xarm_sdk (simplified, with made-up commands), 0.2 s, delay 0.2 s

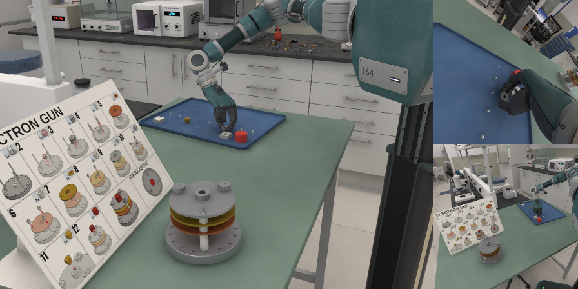R 223 -490 22, 0 0 -100, -32 95 0, 16, tips 15 32 124, 23 62 125, 6 64 125, -10 40 61, -21 39 55. Base. Camera 805 635 523, -40 -82 -41, -90 44 -1
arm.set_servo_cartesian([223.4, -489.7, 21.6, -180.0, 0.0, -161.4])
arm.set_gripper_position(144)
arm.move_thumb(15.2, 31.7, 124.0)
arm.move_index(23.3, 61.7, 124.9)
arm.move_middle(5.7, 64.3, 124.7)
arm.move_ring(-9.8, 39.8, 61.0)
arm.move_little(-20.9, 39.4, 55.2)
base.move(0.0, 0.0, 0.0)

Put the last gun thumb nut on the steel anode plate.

arm.set_servo_cartesian([223.7, -489.5, 51.9, -180.0, 0.0, -161.4])
arm.set_gripper_position(15)
arm.move_thumb(16.0, 42.0, 121.2)
arm.move_index(22.5, 56.2, 123.3)
arm.move_middle(5.6, 59.3, 123.0)
arm.move_ring(-9.8, 40.4, 58.4)
arm.move_little(-20.9, 40.0, 53.1)
base.move(-0.1, -0.1, 0.0)
